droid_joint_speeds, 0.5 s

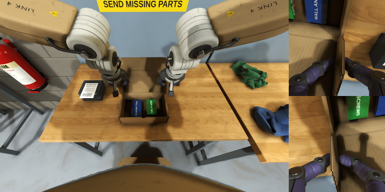R joints 119 6 -117 104 -63 -4 108, 458 -106 175, 42 0 -91, 16 98 8, 6, tips 0 -12 146, 0 11 146. L joints 119 7 -117 106 -65 -4 108, 455 116 175, 42 1 -91, -19 98 -8, 6, tips 0 13 146, 0 -10 146. Torso joints 498. Base. Head 0 53. Camera 96 0 559, 60 0 -80, 0 -100 0

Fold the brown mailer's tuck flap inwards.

[0.09, 0.50, -0.14, 0.21, 0.47, 0.07, -1.52, 0.67, 0.000, -0.027, -0.001, 0.000, 0.023, 0.000, 0.09, 0.51, -0.15, 0.21, 0.47, 0.06, -1.53, 0.67, 0.000, 0.025, 0.000, 0.000, -0.025, 0.000, 0.001, 0.000, 0.000, 0.000, 0.00, 0.00]
